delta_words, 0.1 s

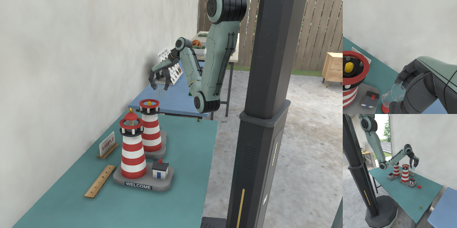R -55 485 1400, 0 100 2, -95 0 31, 42, tips 20 23 149, 31 83 150, 8 84 150, -13 50 70. Base. Camera 810, 1 42 91, 100 -1 0

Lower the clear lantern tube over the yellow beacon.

R left 16 up 29 near 41 tipnear 1 ccw 2 close 15t500506499i499497500m500497499r500499501
